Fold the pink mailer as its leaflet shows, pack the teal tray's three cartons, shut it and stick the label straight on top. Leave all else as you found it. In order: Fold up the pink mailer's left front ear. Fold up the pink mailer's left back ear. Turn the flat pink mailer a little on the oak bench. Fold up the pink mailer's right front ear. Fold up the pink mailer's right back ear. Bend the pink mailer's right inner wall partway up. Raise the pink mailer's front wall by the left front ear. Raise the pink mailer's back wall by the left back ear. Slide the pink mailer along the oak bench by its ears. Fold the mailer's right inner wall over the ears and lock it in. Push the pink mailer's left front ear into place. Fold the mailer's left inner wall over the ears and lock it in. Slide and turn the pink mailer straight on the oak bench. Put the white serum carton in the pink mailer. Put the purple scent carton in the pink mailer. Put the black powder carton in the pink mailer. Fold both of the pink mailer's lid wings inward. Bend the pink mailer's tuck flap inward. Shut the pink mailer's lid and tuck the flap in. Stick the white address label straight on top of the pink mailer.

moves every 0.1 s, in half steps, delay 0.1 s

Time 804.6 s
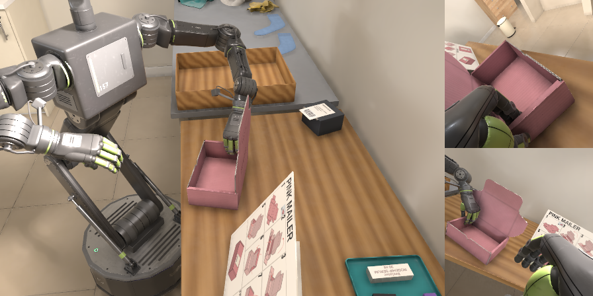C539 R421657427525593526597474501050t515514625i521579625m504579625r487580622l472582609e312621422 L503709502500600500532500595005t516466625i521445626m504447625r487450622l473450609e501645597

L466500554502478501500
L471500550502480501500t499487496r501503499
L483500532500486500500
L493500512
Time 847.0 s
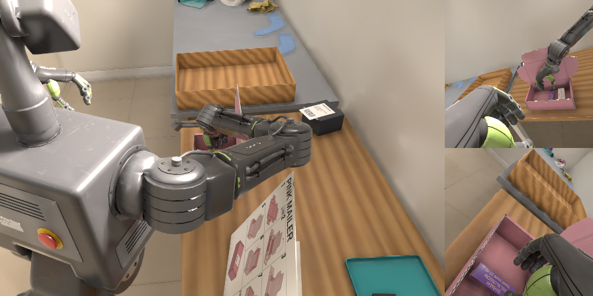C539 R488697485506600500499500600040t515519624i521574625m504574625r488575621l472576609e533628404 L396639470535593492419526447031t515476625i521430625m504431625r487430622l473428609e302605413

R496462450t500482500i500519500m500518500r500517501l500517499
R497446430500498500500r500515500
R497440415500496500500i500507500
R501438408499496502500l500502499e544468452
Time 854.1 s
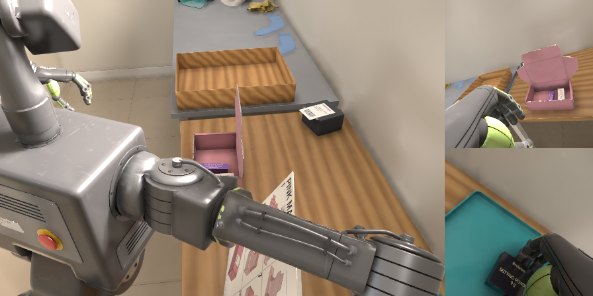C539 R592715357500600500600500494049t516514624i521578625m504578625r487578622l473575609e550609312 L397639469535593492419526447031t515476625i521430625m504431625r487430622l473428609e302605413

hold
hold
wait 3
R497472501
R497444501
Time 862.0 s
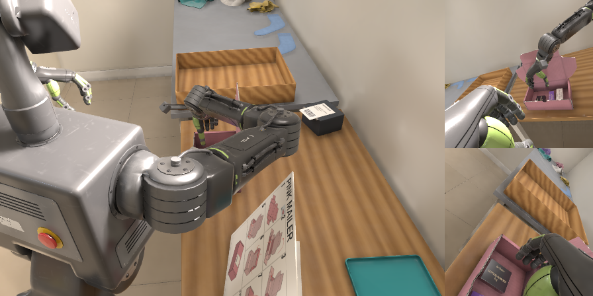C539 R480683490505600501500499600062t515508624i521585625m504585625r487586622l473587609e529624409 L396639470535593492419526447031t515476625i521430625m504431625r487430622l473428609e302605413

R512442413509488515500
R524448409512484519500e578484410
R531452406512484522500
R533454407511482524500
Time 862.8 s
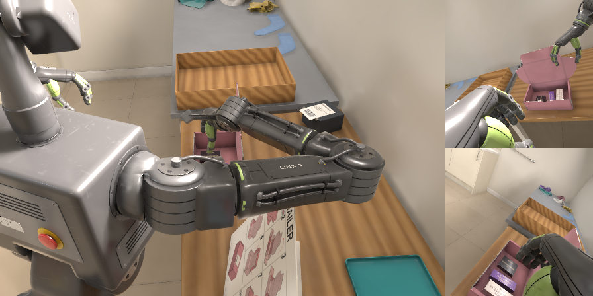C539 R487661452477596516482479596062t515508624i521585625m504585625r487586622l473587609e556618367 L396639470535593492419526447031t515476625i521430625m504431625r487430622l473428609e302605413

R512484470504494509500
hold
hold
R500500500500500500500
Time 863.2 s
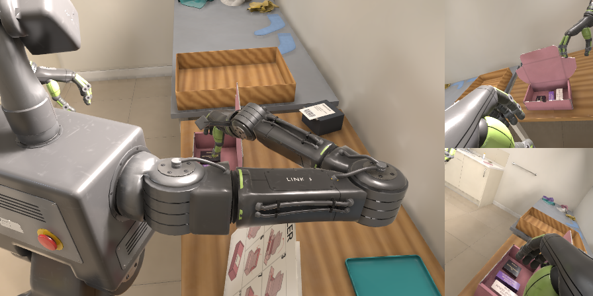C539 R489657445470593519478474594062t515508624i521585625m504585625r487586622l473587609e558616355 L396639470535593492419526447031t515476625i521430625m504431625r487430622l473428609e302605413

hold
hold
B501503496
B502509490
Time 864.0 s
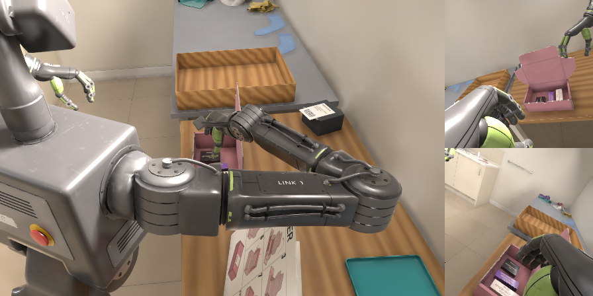C539 R489657445470593520483474595062t515508624i521585625m504585625r487586622l473587609e553616352 L398639474534594491416526451031t515476625i521430625m504431625r487430622l473428609e300605423

B509538456
B511542450
B513547444
B514550440
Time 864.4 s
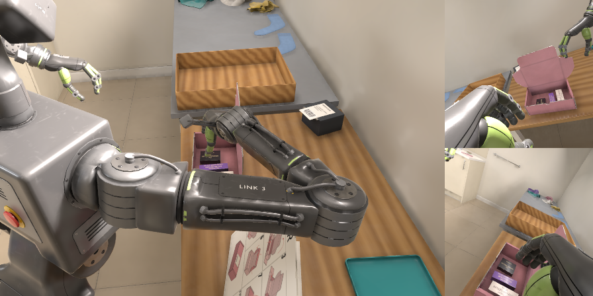C539 R486657446474593524496474597062t515508624i521585625m504585625r487586622l473587609e538616345 L399639487533593486411526463031t515476625i521430625m504431625r487430622l473428609e296605449

B515554436
B516558432
B517559429
B518561426
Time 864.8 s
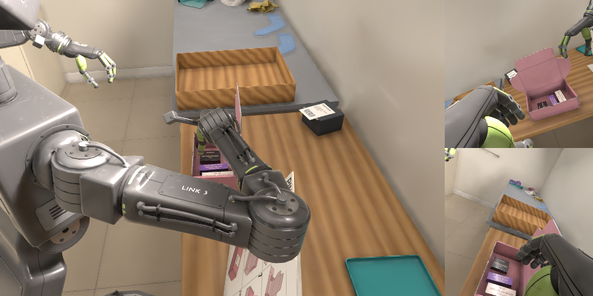C539 R483657448479593529515474595062t515508624i521585625m504585625r487586622l473587609e514616339 L406639505530593480405526481031t515476625i521430625m504431625r487430622l473428609e297605488

B518563425
B518564425
B518563425
B518562425
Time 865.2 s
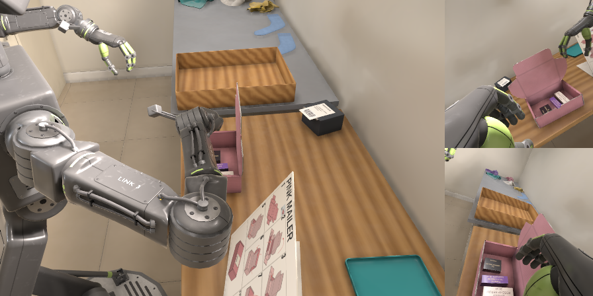C539 R480657452486593533536474590062t515508624i521585625m504585625r487586622l473587609e485616338 L418639525524593474403526503031t515476625i521430625m504431625r487430622l473428609e308605532

B518561427
B517560429
B516558431
B515554435
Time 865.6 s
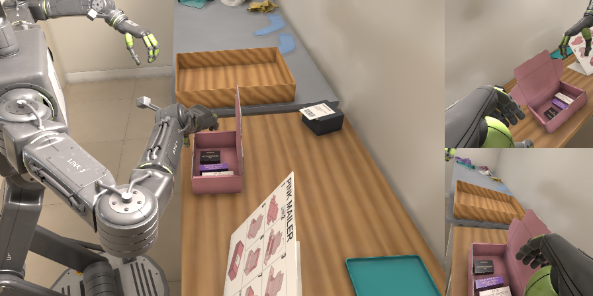C539 R477657455493594535555474579062t515508624i521585625m504585625r487586622l473587609e457616344 L433639541518593469407526525031t515476625i521430625m504431625r487430622l473428609e329605573

B514551439
B513547444
B511543449
B510539455
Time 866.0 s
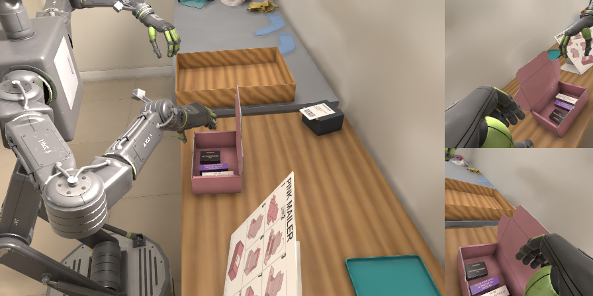C539 R476657459500594535569474567062t515508624i521585625m504585625r487586622l473587609e435616353 L449639551512593466413526542031t515476625i521430625m504431625r487430622l473428609e353605602

B509533461
B507528467
B505522474
B503516481
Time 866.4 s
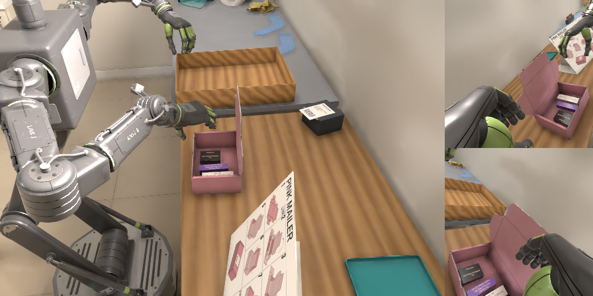C539 R476657462504594535577475558062t515508624i521585625m504585625r487586622l473587609e422616361 L461639556507593465419526552031t515476625i521430625m504431625r487430622l473428609e371605619

B502509488
B501504495
hold
hold
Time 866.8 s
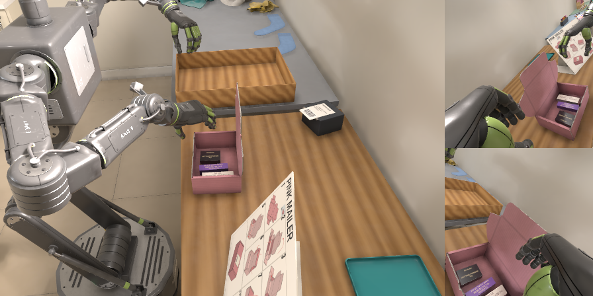C539 R476657462506594535579474555062t515508624i521585625m504585625r487586622l473587609e418616364 L464639557506593465421526555031t515476625i521430625m504431625r487430622l473428609e377605623

hold
hold
R497500501
R498508499e500510500 L498508499e500510500
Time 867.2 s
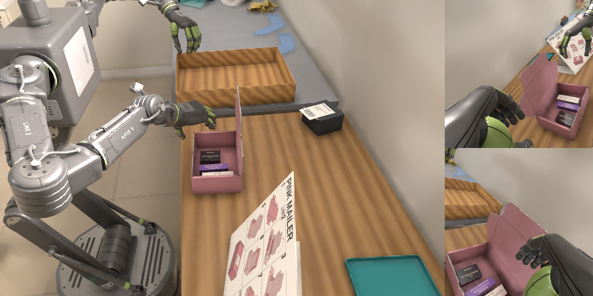C539 R476657462506594535579474555062t515508624i521585625m504585625r487586622l473587609e419616364 L464639557506593465421526555031t515476625i521430625m504431625r487430622l473428609e377605623

R497524498e500526500 L497524498e500526500
R497538498e500540500 L497536498e500542500
R497540498e500544500 L497540498e500546500
R498534499e500540500 L498534499e500540500
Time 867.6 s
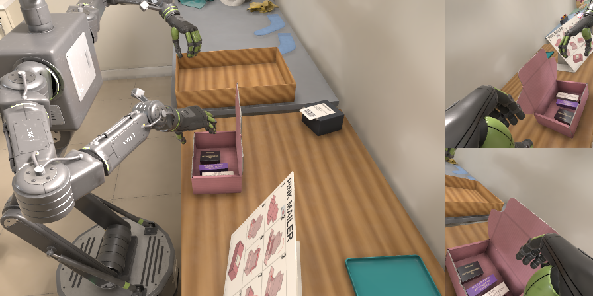C539 R476663462506594535579475555062t515508624i521585625m504585625r487586622l473587609e419621364 L464644557506593465421526555031t515476625i521430625m504431625r487430622l473428609e377610623

R498522499e500526500 L498522499e502524501
Le499510502
hold
hold
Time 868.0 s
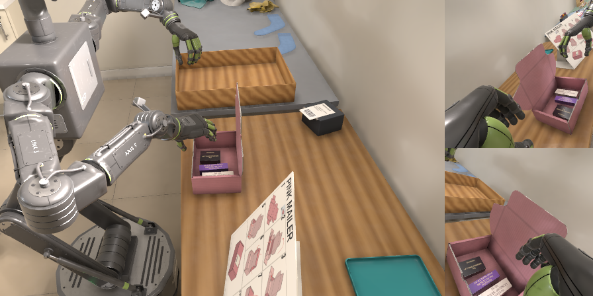C539 R476668462506594535579474555062t515508624i521585625m504585625r487586622l473587609e418627364 L464650557506593465421526555031t515476625i521430625m504431625r487430622l473428609e377616623

hold
R498500499
R503500492503504502500t500509500i500490500m500491500r500491500l500491500 L506504499498498503500t500502500i500498500m500498500r500498500l500498500
R513502475511512512500t500512500i500487500m500488500r500488500l500489500 L524520496491494511500
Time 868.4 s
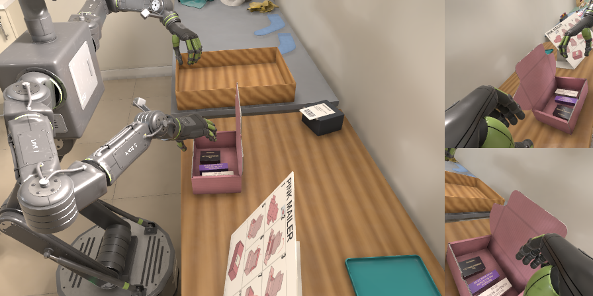C539 R476668462506593535580474555062t515508624i521585625m504585625r487586622l473587610e418627364 L464650557506593465421526555031t515476625i521430625m504431625r487430622l473428609e377616623

R521506459517518518500t500511500i500488500m500488500r500488500l500491499 L544532494485488516500i500499500r500499500
R525508452519520522500t500503500i500495500m500495500r500495500l500498499 L554540494483486520500
R525508452521520523500t500503500i500498500m500497500r500497500l500497500 L555544495482486524500
R524506454520520520500t500503500 L555544495481484523500
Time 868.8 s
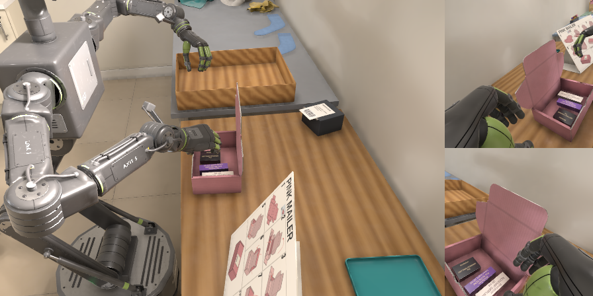C539 R481669454499588547589480540038t515519625i521572625m504572625r487573622l473576609e414626362 L474657556497589454413520546034t515478625i521429625m504429625r487428622l472426609e386618624

R522506454520522520500t500505499i500497500m500498500 L554542496481484523500
R522506454520522520500t500502500i500499500m500499500 L553542495481484523500
R525506457522520518500m500501500 L554542494482484522500
R528506463523520517500i500501500m500501500 L552538493479484518500
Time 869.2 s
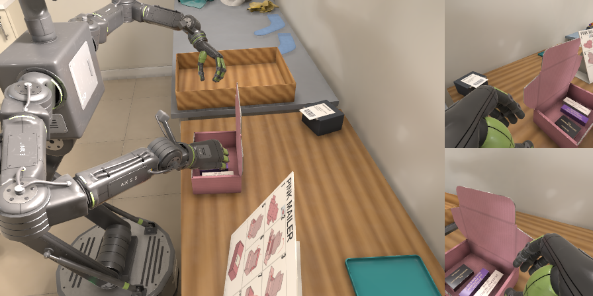C539 R486671444494579561597489523032t515523624i521570625m504571625r487572622l473574609e409626360 L486667554487579440406509533034t515478625i521429625m504429625r487428622l472426609e399623622

R530506467525522516500i500501500 L548530488476484516500
R533506474528522513500 L543522484474484515500
R537506483528520508500 L539514482475482510500
R539506491528520504500 L536506480472482506500
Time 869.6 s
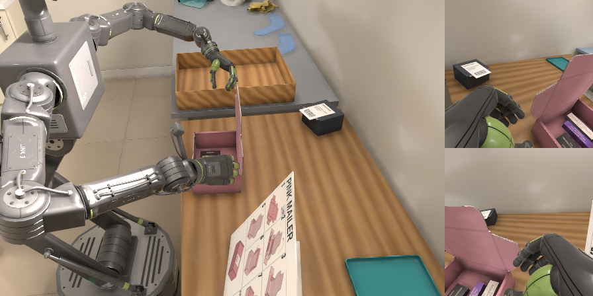C539 R494672438497565576600497506034t515522625i521571625m504572625r487572622l473574609e408628360 L497673551486565425402502520034t515478625i521429625m504429625r487428622l472426609e409629618

R540506497529520502500 L533502478472482504500
R542504501529520499500 L529500476472482504500
R543504503530520498500 L528498475470482502500
R540504504530520498500 L528498475472482504500e508546484
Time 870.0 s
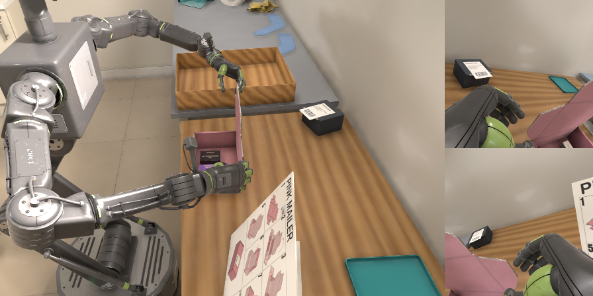C539 R504673438509547588600498490034t515522625i521571625m504572625r487572622l473574609e410634362 L505673545495547412400501507034t515478625i521429625m504429625r487428622l472426609e413635616

R532506501524516499500 L523500479477486502500e505544484
R516502501 Le504526490
R503498499503504499500 L501498498496498500500
hold
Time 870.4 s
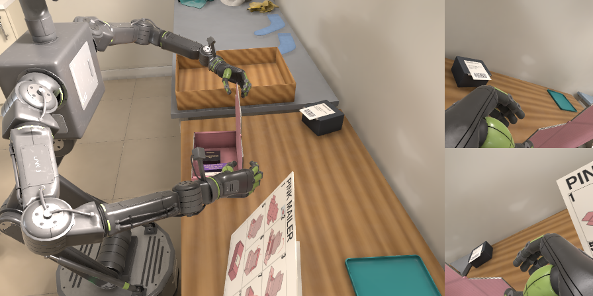C539 R510673438518534592598500481034t515522625i521571625m504572625r487572622l473574609e411644365 L509673542502534406400500498034t515478625i521429625m504429625r487428622l472426609e414643613

hold
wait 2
R496498500 L497496501
R496498500 L496496502
hold
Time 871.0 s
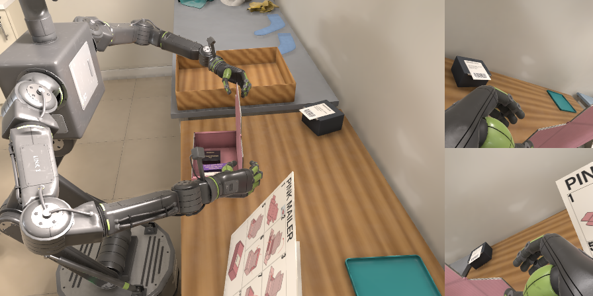C539 R510673438518534592598500481034t515522625i521571625m504572625r487572622l473574609e411644365 L509673542502534406400500498034t515478625i521429625m504429625r487428622l472426609e414644613

hold
hold
R501498522500488500500t500505500i500495500m500495500r500494500l499496500 L498498485t500494500i500505500m500504500r500505500l500505500
R502498542500476500500e533520523 L496498469
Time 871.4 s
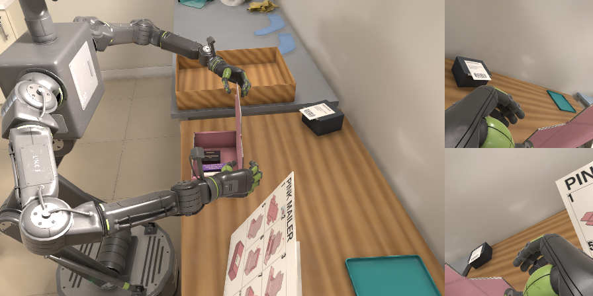C539 R510673439517534592598500482034t515522625i521571625m504571625r487572622l473574609e411644365 L509673542502534406400500498034t515478625i521429625m504429625r487428622l472426609e414644613

R505498548500472500500t500505500i500495500m500495500r500494500l500496500e540520527 L496498462501498498500t500494500i500505500m500504500r500505500l500505500e508514491
R506496544499474497500t499505500i500495500m500495500r500494500l500495500e537518528 L497498460t500495500i500505500m500505500r500505500l500505500e506516490
R500498526499484497500t499505500i500495500m500495500r500494500l500495500 L495498464t500495500i500505500r500505500l500505500e510508492
R497496508500494500500t500504500i500495500m500495500r500494500l500495500 L494496468t500495500i500506500m500505500r500505500l500505500e511502493
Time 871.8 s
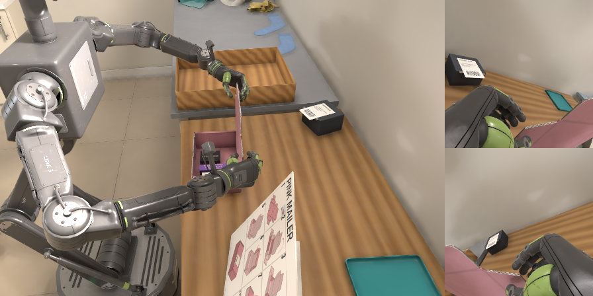C539 R510673449499534594600499501020t515529625i521564625m504564625r487563622l472567609e418648370 L509673533503534406400501498019t515470625i521436626m504435625r487435622l472433609e415646611

Rt500505500i500495500m500495500r500494500l500494500 L496498481t500495500i500506500m500505500r500505500l500505500
Rt500505500i500495500m500495500r500494500l500494500 Lt500495500i500506500m500505500r500505500l500505500
Rt500505500i500495500m500495500r500494500l500494500 Lt499495500i500506500m500505500r500506500l500505500
Rt500505500i500495500m500495500r500494500l500494500 Lt499495500i500506500m500505500r500506500l500505500
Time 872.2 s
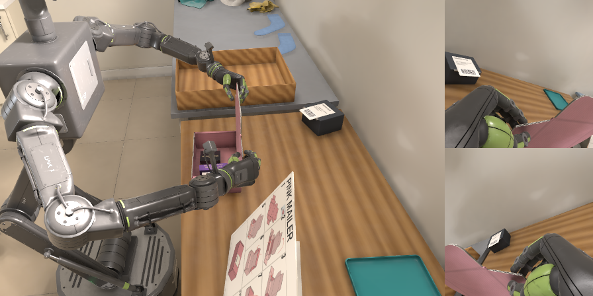C539 R510673449498534594600499502008t515535625i521558625m504558625r487556622l472560609e419648371 L508673530503534406400501498007t516464625i521443626m504441625r487442622l472440609e417646611

Rt500505500i500495500m500495500l500494500 Lt500494499i500506499m500505500r500506500l500505500
Rt500501500i500495500m500495500r500499499 Lt500496499i500502499m500505500l500505500
Rt500506498i500498499m500500499r500497499l500496500 Li500503499m501500500r500501499l501505500
Rt501513495i500495497m500499498 Lt501489497i499506498m500501499r501502499l501505500
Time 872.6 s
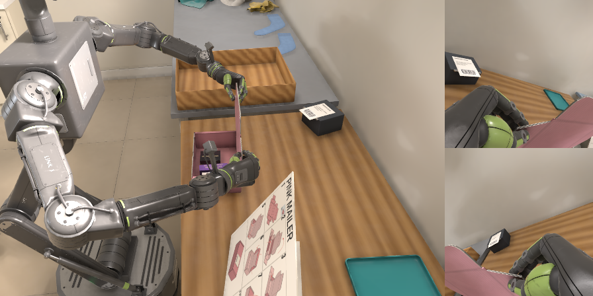C539 R510673449498534594600499502001t515537625i521553626m504553626r487552622l472553610e419648371 L508673530503534406400501498000t515462625i521446626m504446626r487447622l472446609e417646611

Rt502521492i499492496m500497498r501497499 Lt502482493i499510496m500502498r501503499
Rt502520492i499491496m500496498r501495498 Lt503478491i499513495m500505497r501503499
Ri499490496m500495498l501499500 Lr500504498
Lt502480492
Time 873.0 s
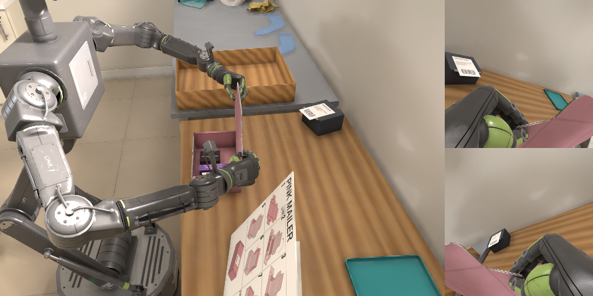C539 R510673449498534594600499502000t515540624i521553625m504553625r487552622l472551610e419648371 L508673530503534406400501498000t515459624i521447626m504446625r488447622l473450609e417646611

hold
R496498500500510500500
R492498502499524502500
R488498504498530503500
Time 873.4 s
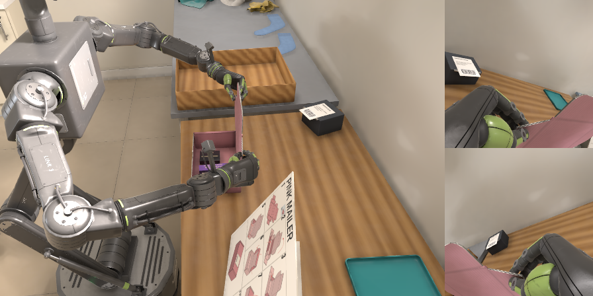C539 R510673449503534594600499497000t515540624i521553625m504553625r487552622l473551610e419648370 L508673530503534406400501498000t515459624i521447626m504446624r487448622l473450609e417646611

R487498506501526503500
R487498509502522501500
R487496509502524501500
R486496508501530503500
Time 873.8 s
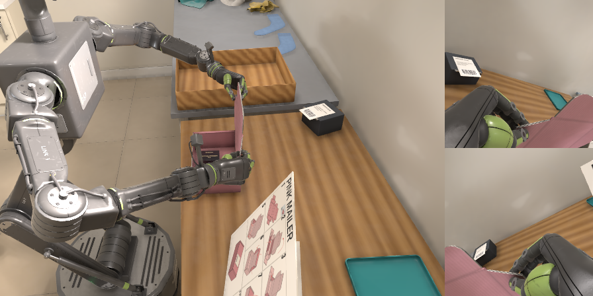C539 R509673450521534591597500477000t515540624i521553625m504553625r487552622l473551610e419635366 L508673530503534406400501497000t515459624i521447626m504447624r487448621l473450609e417646611

R484498507499534502500
R480498509499536502500r502493497
R478498512499536502500
R478498517499536502500e529512521
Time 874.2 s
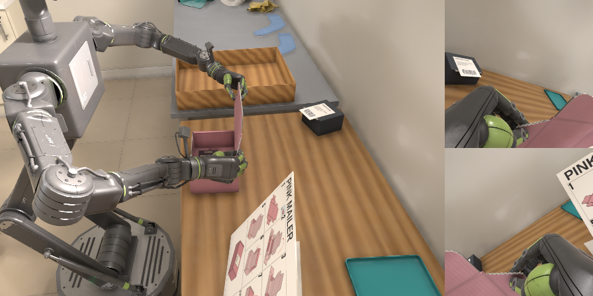C539 R506673450544535583588501453000t515540624i521552625m503553625r487553623l473551610e424625367 L508673530503534406400501497000t515459624i521447626m504447624r487448621l473450609e417646611

R478500519499530502500e530520524 Li498514494m500503499
R480500520502524501500e528522523
R481500526503520499500e516550520
R483500527501516498500e490594515
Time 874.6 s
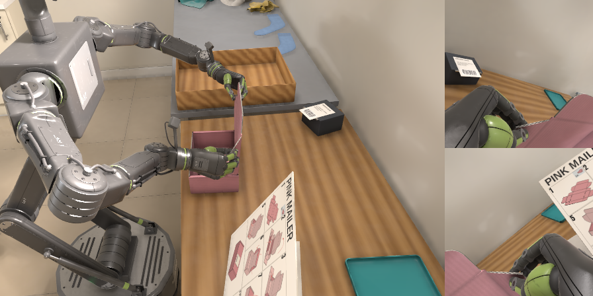C539 R502673452561535571575501434000t515540624i521553625m504553625r487552622l473551610e429628371 L508673531503534406400501497000t514459624i519447626m504447625r487448621l473450609e417646611

R486498534500512500500t502518493r501495498e476620520
R488498530502512501500e466628531
R491500522502512501500i499488495r500498499e472608537
R492500521502512501500e494568536
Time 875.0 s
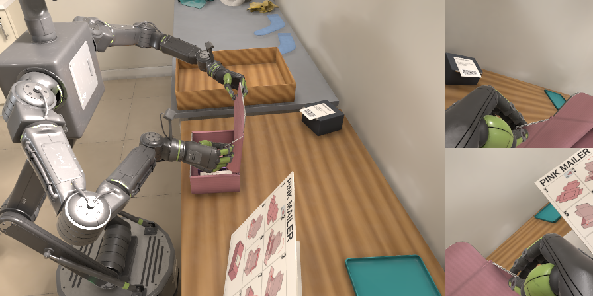C539 R500673457569535564568501426000t516540624i521554625m504552624r488549621l473551610e424650375 L508673531503534406400501497000t514459624i519447626m504447625r487448621l473450609e417646611

R491500532502510501500
R497500550500510500500i499489496m501497499r500499500
R502500553
R501500524502486501500 Lr501501500
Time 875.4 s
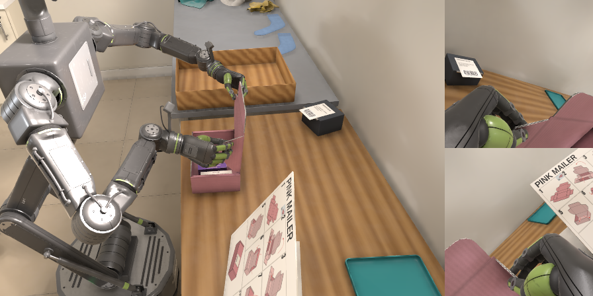C539 R499673462575536555559500419001t517539624i521557626m504555625r488549621l473551610e426661383 L509673532504535406400501496000t514459624i519447626m504447625r487449621l473450609e417646611

R496500495503470499500t498519492i499485494e481454448
R495500482503466499500m500491496e492410434
R498500480503466502500e510380443
R505500477502466504500e503388454
